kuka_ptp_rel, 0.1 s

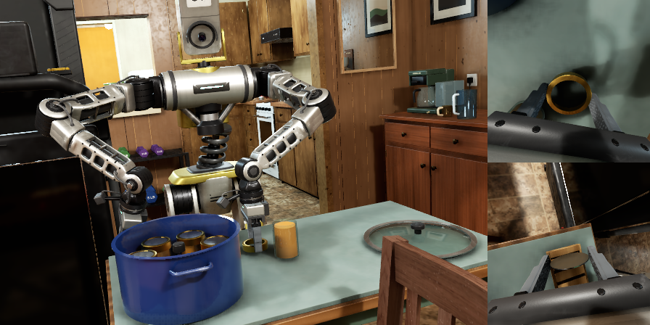R joints 81 58 -124 109 77 -79 -35, 277 -338 69, -33 -29 -90, -94 2 34, 64. L joints 76 10 -117 87 -105 61 -14, 383 12 38, 1 0 -100, -99 13 -1, 70. Torso joints 468. Base. Camera 1526 -345 492, -94 28 -18, 30 95 -9

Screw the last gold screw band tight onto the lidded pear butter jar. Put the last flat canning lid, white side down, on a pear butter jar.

R: PTP_REL {A1 1.38, A2 0.59, A3 -0.05, A4 1.87, A5 -0.12, A6 -0.74, A7 0.53}
R: GRIP(59.8)
L: PTP_REL {A1 2.23, A2 1.18, A3 1.07, A4 2.56, A5 1.56, A6 1.66, A7 0.40}
L: GRIP(54.9)
